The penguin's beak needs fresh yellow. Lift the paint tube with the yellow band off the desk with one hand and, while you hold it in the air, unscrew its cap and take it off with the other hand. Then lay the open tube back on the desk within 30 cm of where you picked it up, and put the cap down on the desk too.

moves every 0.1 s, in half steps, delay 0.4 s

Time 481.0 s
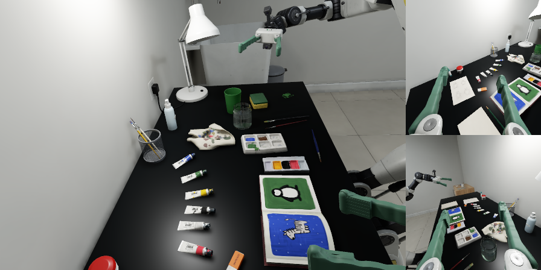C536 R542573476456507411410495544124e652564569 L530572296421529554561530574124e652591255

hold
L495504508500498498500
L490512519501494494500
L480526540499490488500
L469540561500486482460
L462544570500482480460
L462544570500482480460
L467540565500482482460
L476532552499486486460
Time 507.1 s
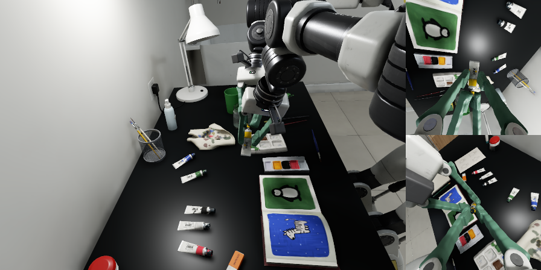C536 R522601395478573436408507539012e566534515 L520608389477593529403475505021e548525296

R500498500522428563500e501460492
R500500500521428565500e503452488
R500500500522430563500e503448488
R502496502514454540500e503460486
R501496506506482515500e504472496
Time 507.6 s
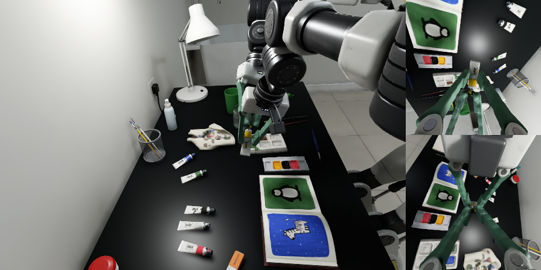C536 R522601396478573436419449470012e566524513 L520608389477593529403475505021e548525296

R502496504
hold
hold
R503492506
R506482517
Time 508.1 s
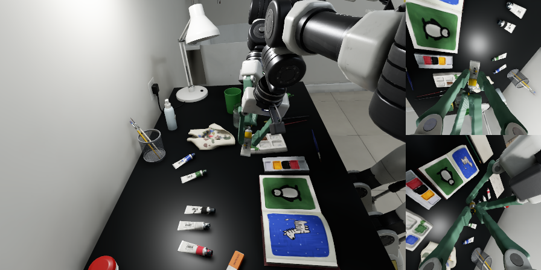C536 R522600396477573436454434441012e567514511 L520608389477593529403475505021e548525296

R508474523 L494502499498504502500
R509472525498506496500 L488506497494510503500
R506482517491530473500 L481510494489516505500
R501496506481558448500e498552520 L473514493487522507500
R498502498478570437500 L467518490487526507500
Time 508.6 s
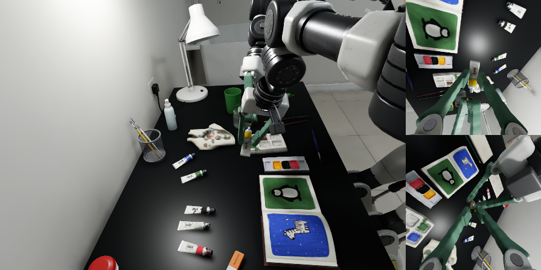C536 R523596399477573436454434441012e569512514 L519608389477593528403475506021e548525296

R498502502478572437500e492596515 L465518490485526508500
R500498500478572437500 L465516490485528508500
R500502502476574437500 L467516490485528508500
R500498500476572437500 L467518490485528508500
R500500498478572437500 L465518488485528508500
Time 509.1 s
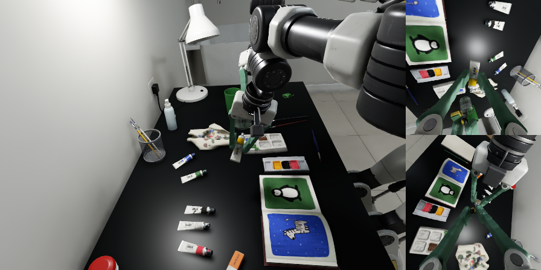C536 R524594401478573436410460485012e569525520 L512612387477595522409471529021e547525301

R498500500478572437500 L465518490485528508500e493490525
R500502500478572437500 L465518490483526510500e493492527
R500500500476572437500 L465516490483528510500e493498525
R500500500476572437500 L467516490485528508500e494498523
R500500500478572437500 L465516490485528508500
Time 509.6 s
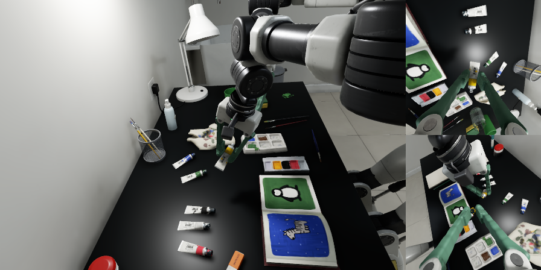C536 R524594401477573436418521553012e569536520 L502617384476596515423472557021e545524307

R500500498478572437500 L467520490485528508500
R500500498478572437500e500518496 L469520493485528508500
R498510500487554454500 L475526493485528508500
R498524502500526480500 L477532494483528508500
R494548503513510495500 L481538494483530510500
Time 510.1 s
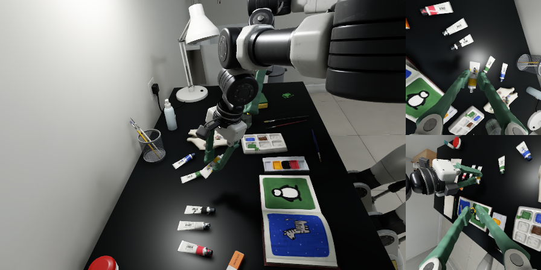C536 R524594401477573436494565576012e569544519 L493622381471595507444477579021e543524313

R489574505522508500500 L481538494483532510500
R489592505528510501500 L483540494485532508500
R489598507532510501500 L481538494485530508500
R491600507534510502500e477504429 L483538494485528508500
R493600505532510501500e480508423 L484538496485526508500
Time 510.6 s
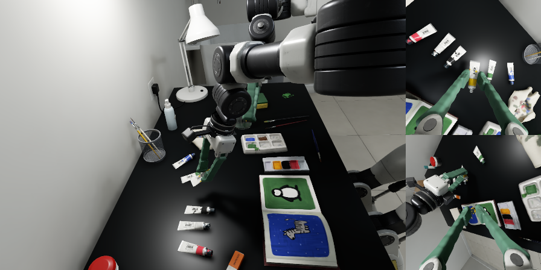C536 R522604402475579445528561574012e566546514 L486631379464593501471488595021e542527319

R495596506530510501500 L488534497489520507500
R497590506528510501500 L492530497494512503500
R500572504522506500500 L498524500498506502500
R500552502512504501500 L500514500
R500534502506502501500 L500506500
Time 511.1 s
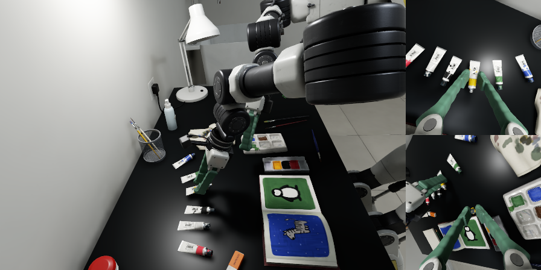C536 R520632404471592472535537586012e561550494 L482642378458591498496500600021e541532323

R502518500
R500508500
hold
hold
R498502500498500500513 L500502500498500500521
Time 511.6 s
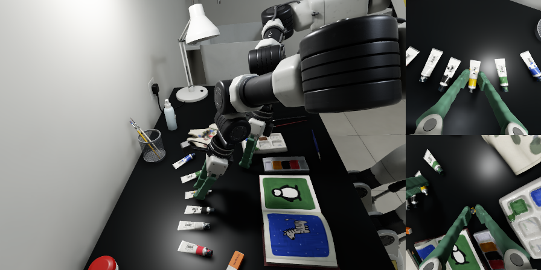C536 R520645404470594484538527588012e561555485 L481645378457590499499501600021e541534324

hold
hold
hold
hold
hold
R503504508 L499502508
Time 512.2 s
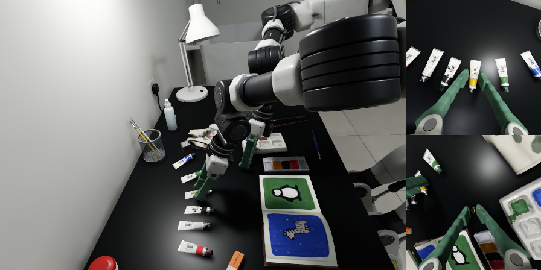C536 R520645403470594483538528588023e561555485 L481645377457590498499502600036e541534324

R503496508 L501492506
R505480507502500500516 L506478505e500480500
R508454505e495466506 L508454501e501462490
R512436505e493440507 L514438499e506456485
R510428505e493428507 L516428500e506452485
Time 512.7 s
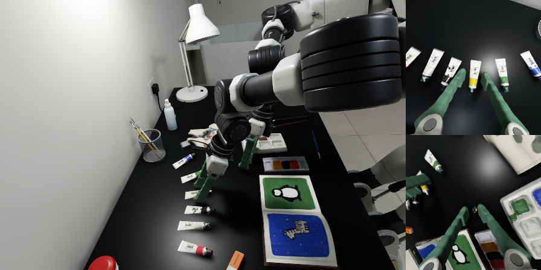C536 R520644404470594483538528588025e561555485 L482645378457590498499502600042e541533324

R512436505e495430508 L516438498500500498500e505458486
R508452505e498442504 L510454501e505468492
R504472502e500462502 L506472501
R502488500e500482500 L502488500
hold
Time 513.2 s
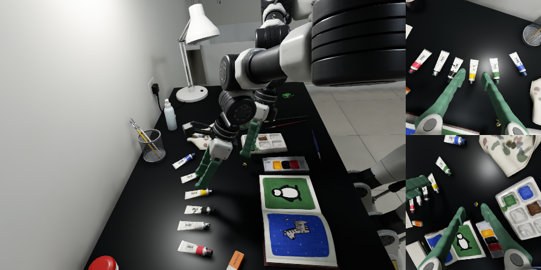C536 R523628406469594484538528588040e559540487 L485629378457590498499501600042e542522320

hold
L500500500
hold
hold
hold
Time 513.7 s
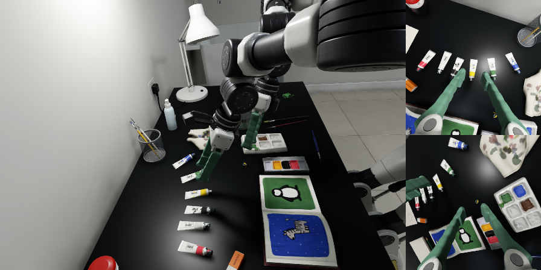C536 R523625406470594484538528588040e559535487 L486625378458591498499501600042e543519320

hold
hold
hold
hold
hold
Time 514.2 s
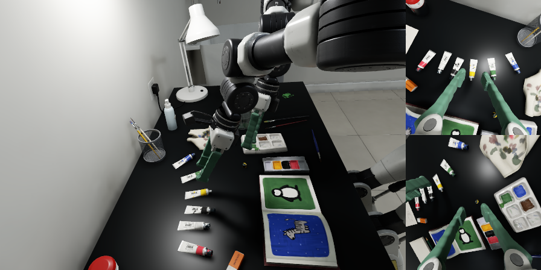C536 R523625406470594484538527588040e559535487 L486625378457590498499501600042e543519320

hold
hold
hold
hold
hold
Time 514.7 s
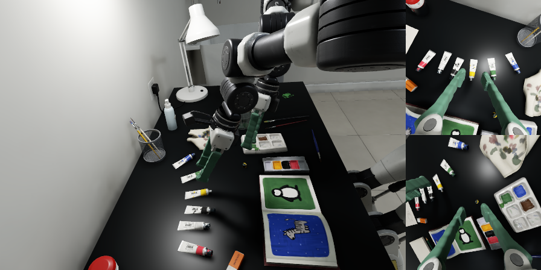C536 R523625406470594484538528588040e559535487 L486625378457590498499501600042e543519320

done
